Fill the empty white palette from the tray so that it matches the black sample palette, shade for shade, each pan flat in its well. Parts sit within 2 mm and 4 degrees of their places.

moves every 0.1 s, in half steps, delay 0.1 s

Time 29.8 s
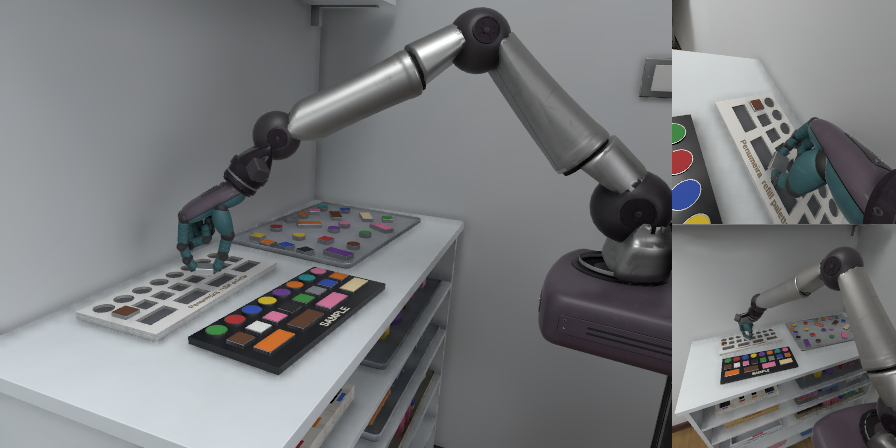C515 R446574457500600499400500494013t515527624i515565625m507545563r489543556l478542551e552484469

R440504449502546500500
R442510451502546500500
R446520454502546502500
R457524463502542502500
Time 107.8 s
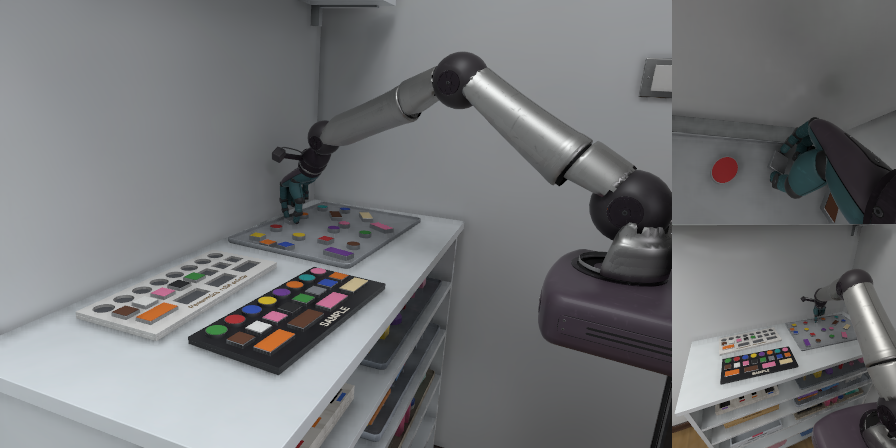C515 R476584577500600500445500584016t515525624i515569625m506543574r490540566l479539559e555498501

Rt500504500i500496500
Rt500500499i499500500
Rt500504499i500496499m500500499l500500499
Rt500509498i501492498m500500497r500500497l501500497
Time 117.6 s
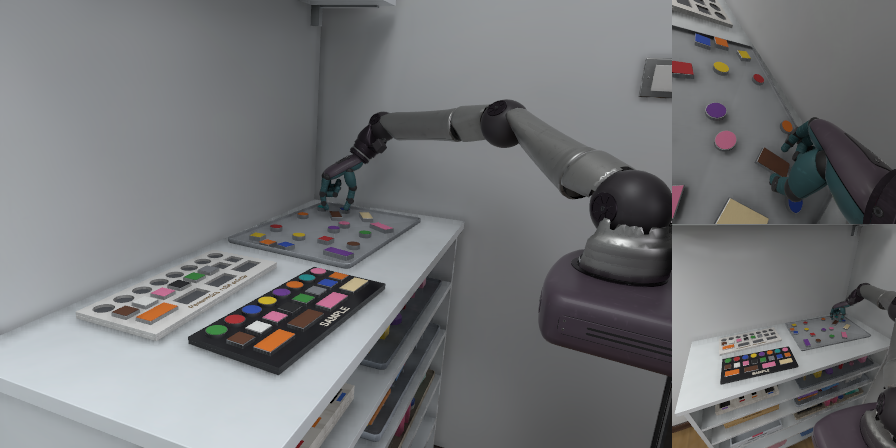C515 R503580594500600499401500487023t515521624i515573625m507544574r490540566l478539560e589518536

hold
hold
R502498498
hold
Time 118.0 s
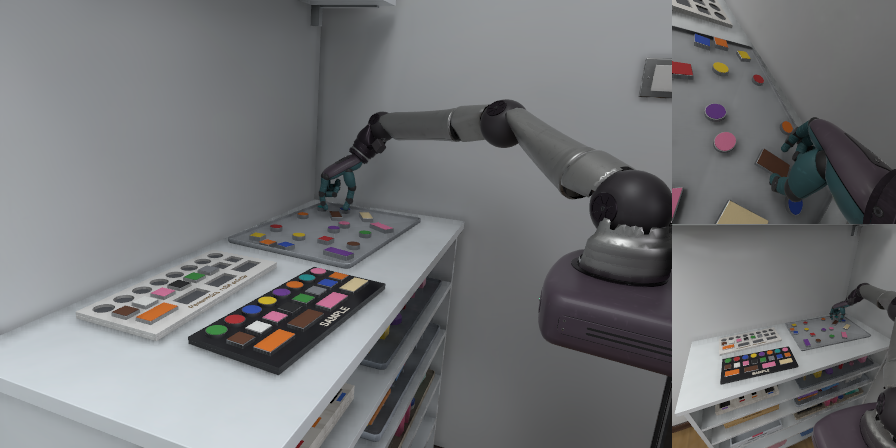C515 R503580594500600499401500487023t515521624i515573625m507544574r490540566l478539560e588518536

hold
R502508498
R502518496
R504522496
R504520498t500504500i500496500
R502512498
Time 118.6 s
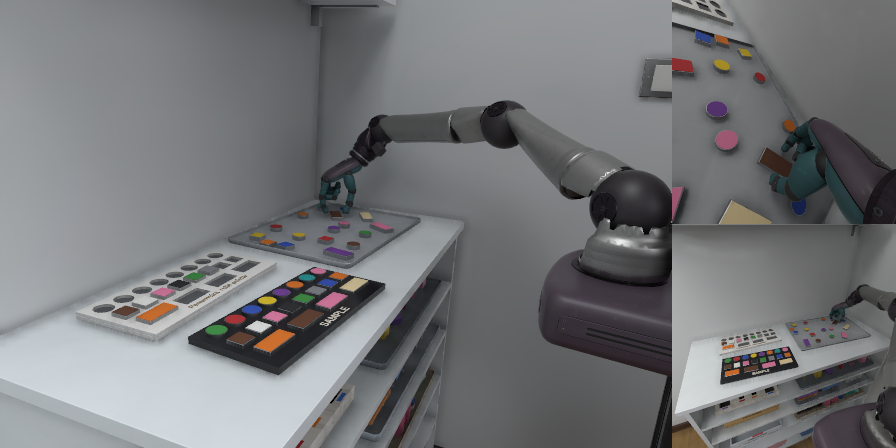C515 R503583594500600499401500487022t515521624i515573625m507544574r490540566l478539560e589519536

R500508498i500495500
Rt500503500i500495500
hold
Rt500503500i500495500
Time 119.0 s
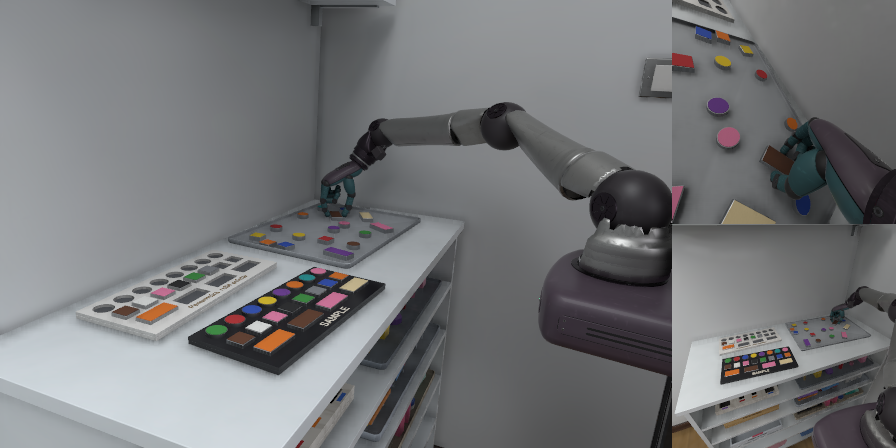C515 R503584594500600499401500487015t515525624i515567625m507544574r490540566l478539560e589520536

Rt500499501i500499500
Rt500503500i501495499m500500499l500500499
Rt501508498i502491497m500500497r500500497l501500497
Rt501511497i502490497
Rt501511497m500500497r500500497l501501497
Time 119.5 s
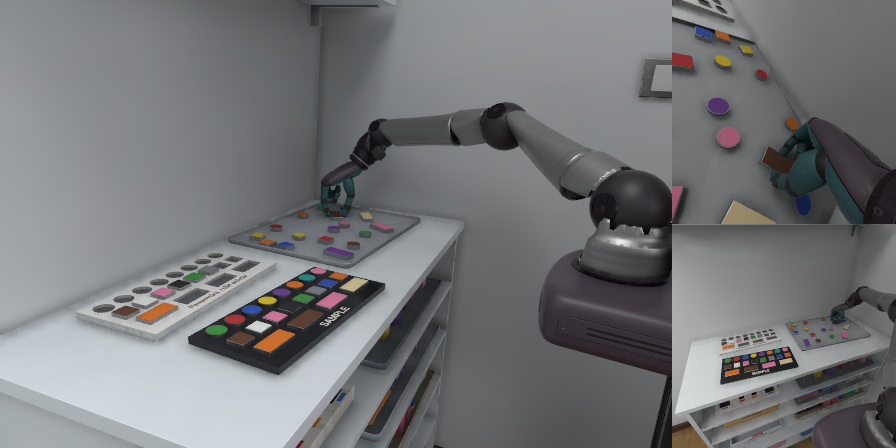C515 R503584594500600499401500487013t515526624i516564625m507544572r490540564l479539558e589520536

R502488498t501512497i501490497m500500497r500500497l501501497
R502470498m500500497
R497456484m500500497r500500497l500500498
R487452463500504500500m500500497r500501497l500500498
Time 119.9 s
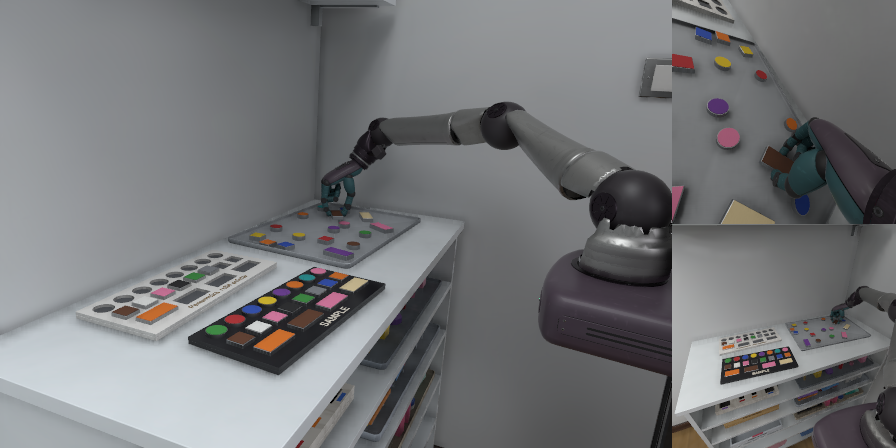C515 R503582594500600499401500487013t515526624i516564625m507544569r490540561l479540555e589518536

R472458430500508500500
R462466401500512500500m500500497r500501498l500501498
R452474378500512500500
R449482368500514500500m500500497r500501498
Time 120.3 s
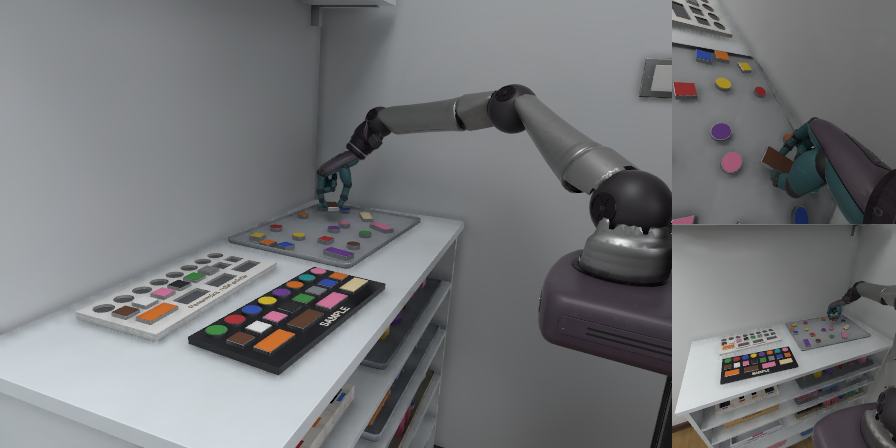C515 R498576582500600499400500491013t515526624i516564625m507544565r490541558l479541552e592504532

R447490366500514500500
R447494366500514500500m500501498r499501499l500501499
R449496366500514500500
R449498366500514500500
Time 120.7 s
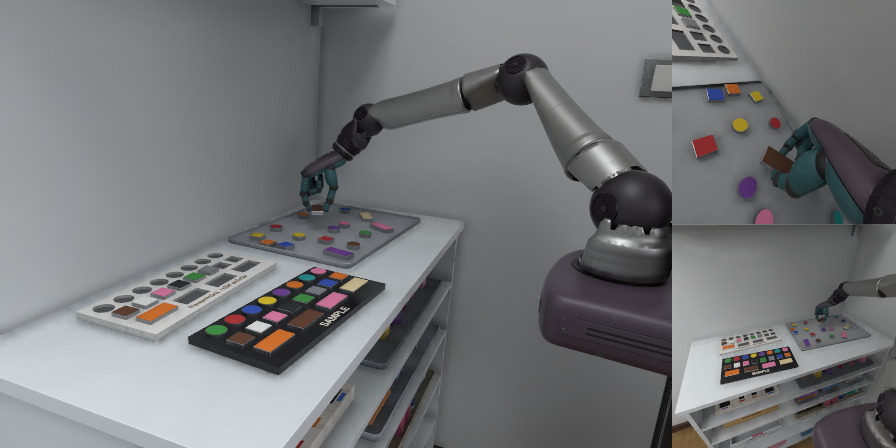C515 R489574560500600500400500499013t515526624i516564625m507545563r490542556l478542551e589492523

R449498366500514502500r500501499
R447498368500514502500
R447498368500514500500
R447498368500514500500
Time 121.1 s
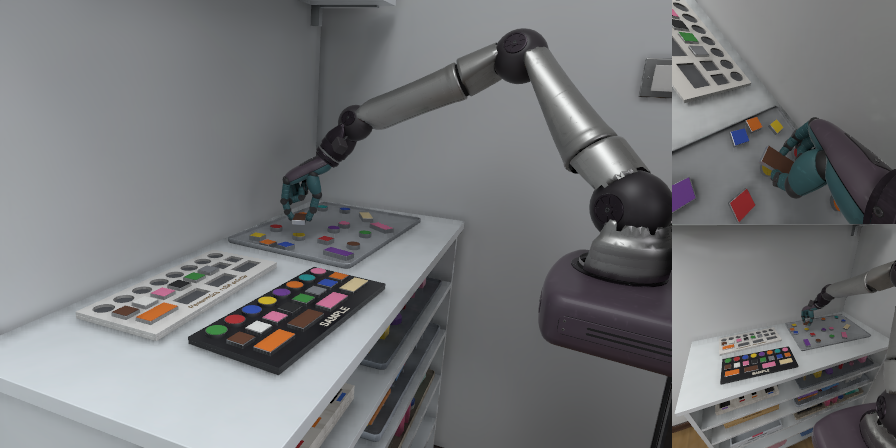C515 R480574537500600499400500508013t515526624i516564625m507545562r490542556l478542551e582483510

R449498366500514500500
R449498368502514500500
R449498368502514500500
R447496368502514500500
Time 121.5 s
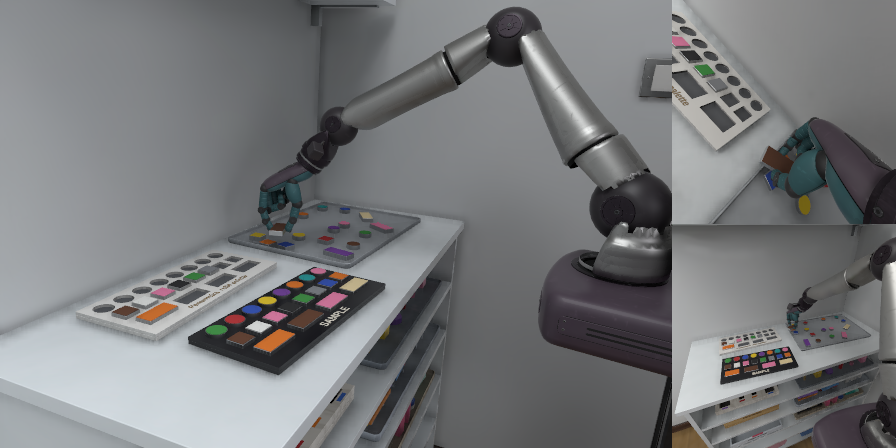C515 R471574515500600500401500516013t515526624i516564625m507545562r490543556l478542551e571477494

R449498368500514500500
R449496368500514500500e449496394
R449498370500514500500e453504393
R447498370500514500500
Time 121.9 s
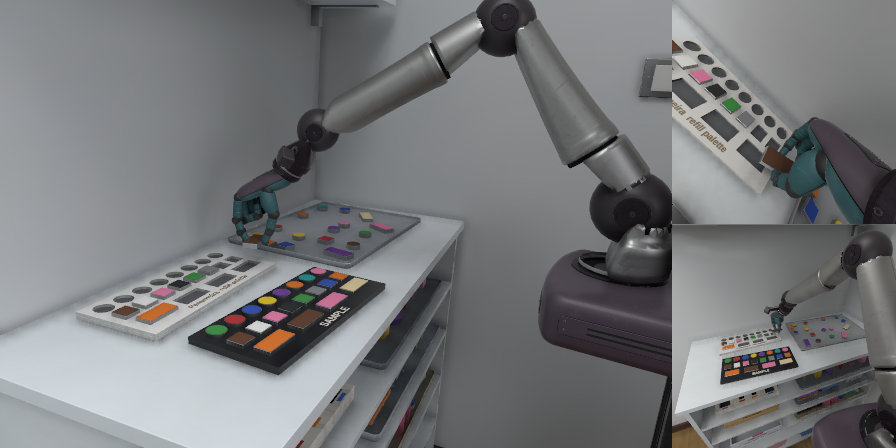C515 R461574493500600500403500524013t515526624i516564625m507545562r490543556l478542551e563476475

R447500370500514502500
R449504368500514502500
R451510374500514502500
R456518385500514500500
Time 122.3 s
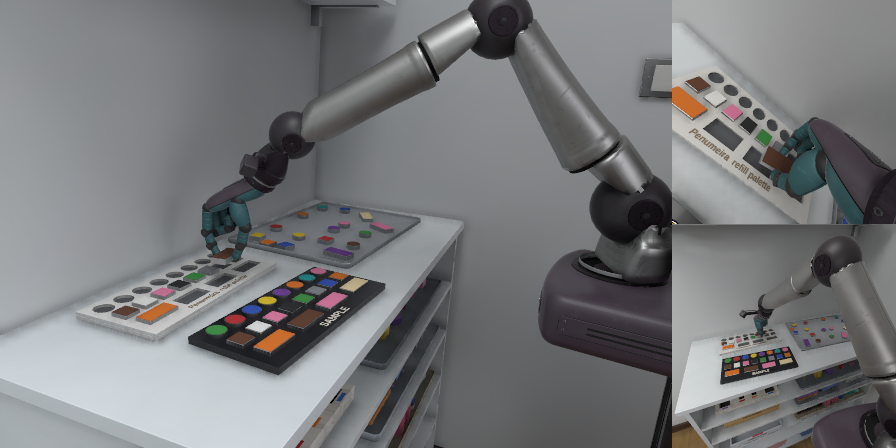C515 R452575471500600500405500532013t515526624i516564625m507545562r490543556l478542551e555479457

R464522405500512500500
R474520430502510500500
R484514455
hold
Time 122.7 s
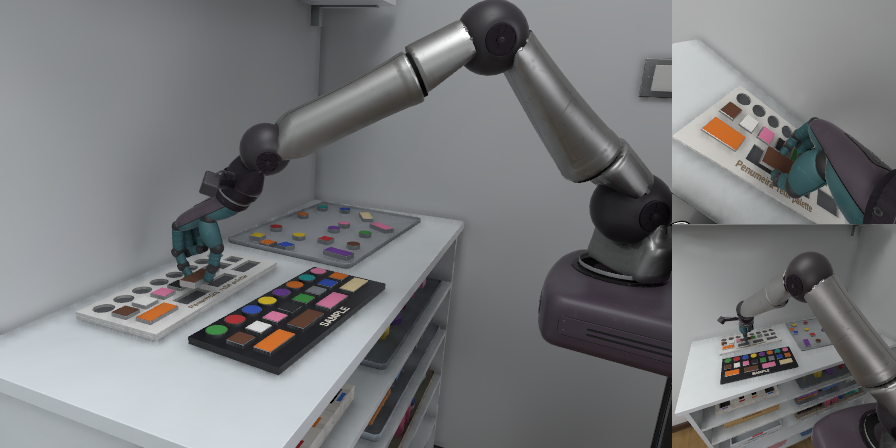C515 R446578455500600500408500539013t515526624i516564625m507545562r490543556l478542551e551485446

hold
R502500500
hold
hold
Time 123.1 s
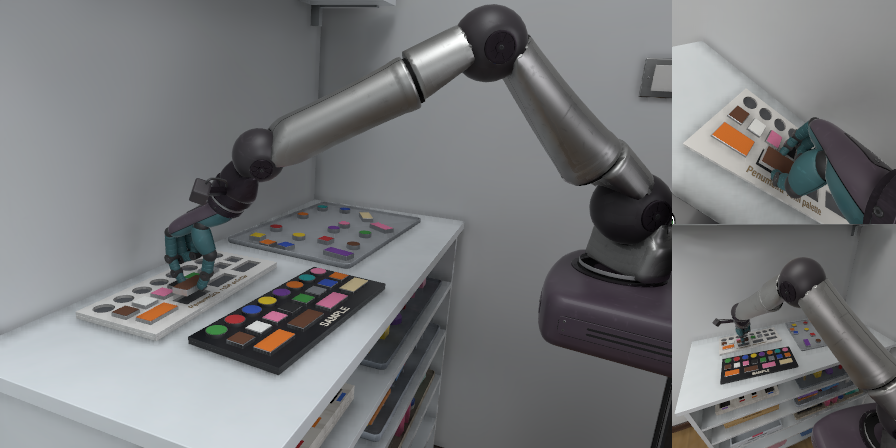C515 R445579453500600500408500539013t515526624i516564625m507545562r490543556l478542551e550486445

hold
hold
hold
R504498504
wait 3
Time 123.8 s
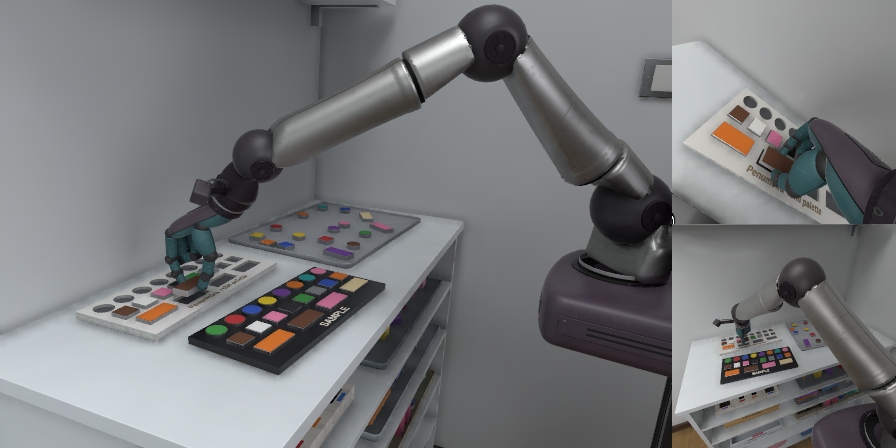C515 R445579453500600500408500539013t515526624i516564625m507545562r490543556l478542551e550486445

hold
R502504500500504500500
R500512500
R500516500500504500500
R502514500t502509498i501493498
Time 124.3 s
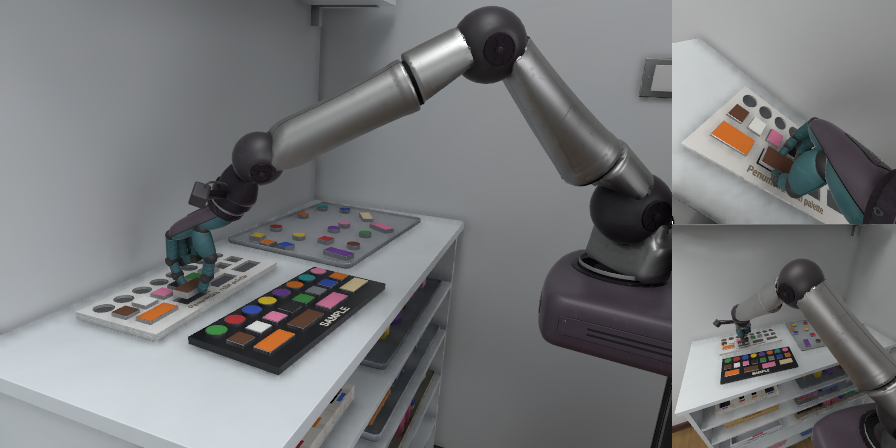C515 R445581453500600500409500541013t515526624i516564625m507545562r490543556l478542551e550487444

R502508502t500503500i500498500
Rt500499500i500501500
Rt499497500i500502500
Rt500498500
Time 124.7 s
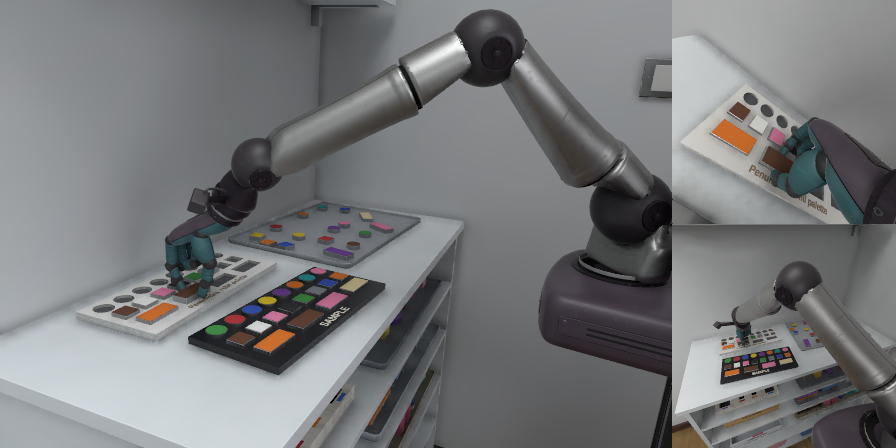C515 R445582454500600500409500541016t515525624i515566625m507545562r490543556l478542551e549487444

hold
Ri500502500m500500501r500500501l500500501
Rt500501500
Ri500501500
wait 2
R504482500
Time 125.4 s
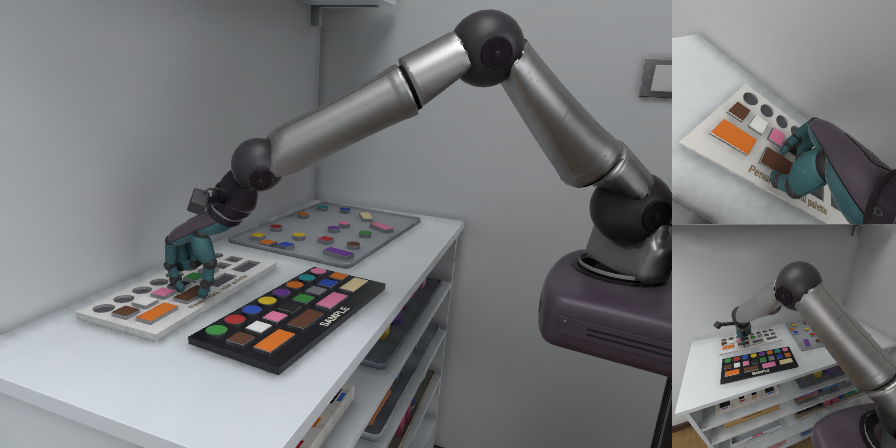C515 R445582454500600500409500541017t515525624i515568625m507545563r490542557l478542552e549487444

R506468503t500497500i500503500
R518458519498494502500m500499503r500499502l500500501
R534462541498488500500i500503500m500500506r500499504l501498504
R554470572500480500500t500498500i500502500m500500506
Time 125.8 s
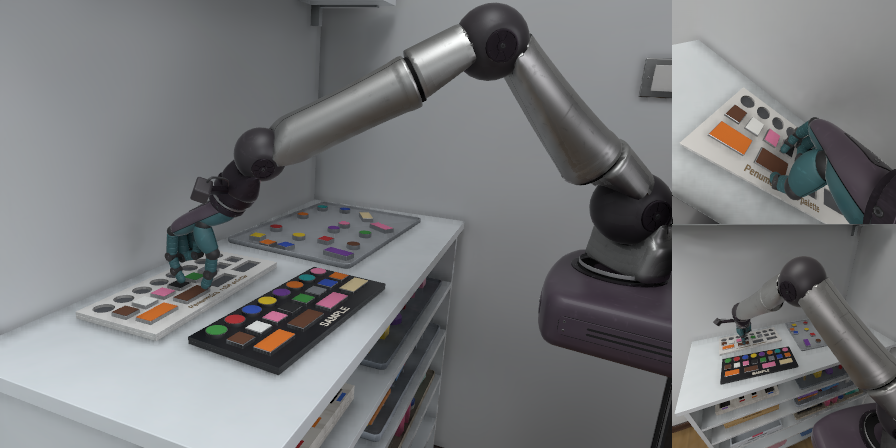C515 R447577456500600500408500539021t515522624i515571625m507544566r490541559l478541553e552483447

R568476593500476500500m499500506r500497504l500499502
R579484604500474500500m499499505r500498504l501498503
R583488608500474500500
R583494608500474500500m500500502r500500502l501499503
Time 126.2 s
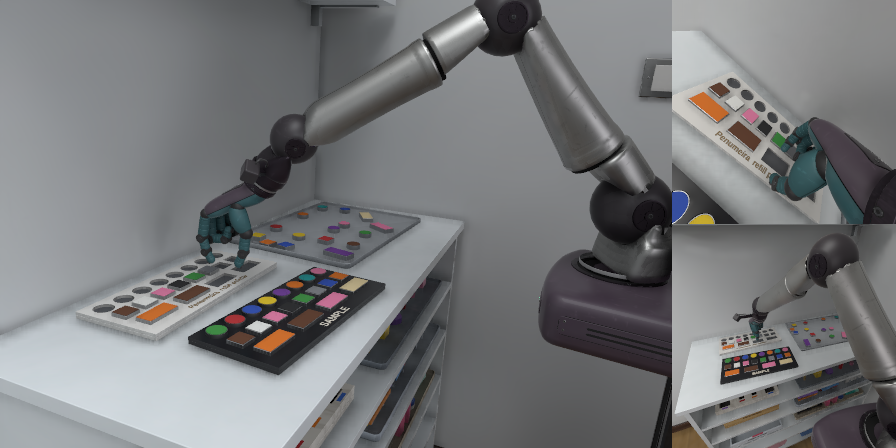C515 R459574472500600500403500525022t515521624i515573625m506544573r490539564l479539557e561474463

R583496610500472500500r500501502
R583498610498472500500m500500501
R583498610498472500500l500500501
R583496610498474500500
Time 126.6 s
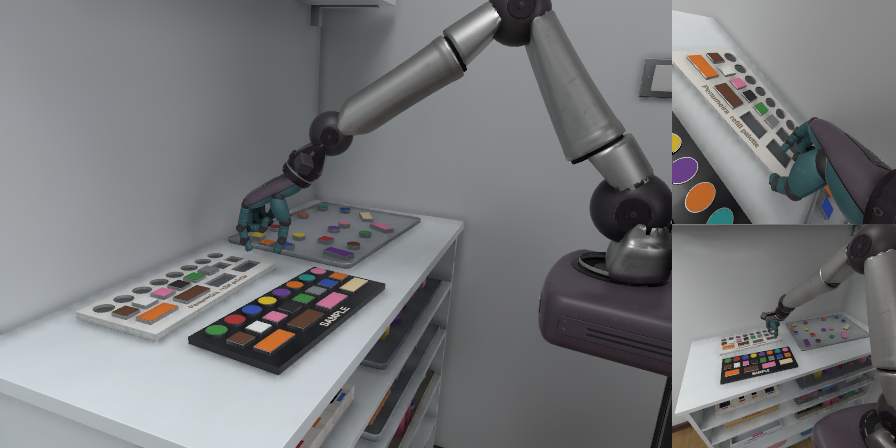C515 R473574491500600500400500509022t515521624i515573625m506543574r490540566l479539559e573471484

R583496612500474500500
R583498612500474500500
R583500612500472500500
R583498612498472500500e595544611
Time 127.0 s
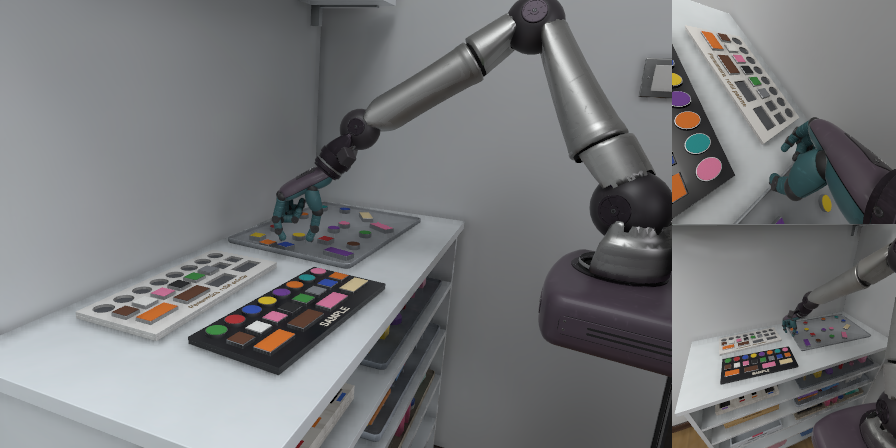C515 R487574509500600500400500494022t515521624i515573625m506543574r490540566l479539559e588474504

R583498612498474500500e595550601
R583498612500474500500e592552589
R583500610500474500500e584554575
R581500610500472500500
